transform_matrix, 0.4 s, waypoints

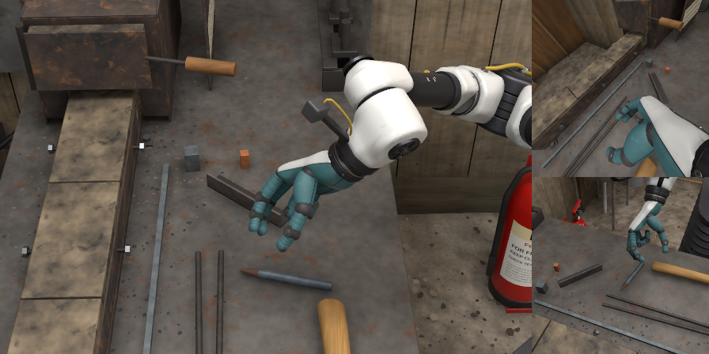R 485 -272 165, 48 58 -66, 46 -80 -37, 53, tips 15 12 124, 24 78 125, 6 82 125, -10 40 66, -22 39 60. Camera 484 537 1048, 1 -72 -69, -100 1 -2
matrix: 0.746 0.464 0.478 0.485 0.129 -0.804 0.580 -0.272 0.654 -0.371 -0.660 0.165; gripper: 0.053; thumb: 0.015 0.012 0.124; index: 0.024 0.078 0.125; middle: 0.006 0.082 0.125; ring: -0.010 0.040 0.066; little: -0.022 0.039 0.060

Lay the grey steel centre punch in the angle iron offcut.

matrix: 0.774 0.015 0.633 0.465 -0.395 -0.770 0.501 -0.292 0.495 -0.638 -0.590 0.130; gripper: 0.033; thumb: 0.015 0.023 0.124; index: 0.024 0.069 0.126; middle: 0.006 0.070 0.125; little: -0.021 0.039 0.060
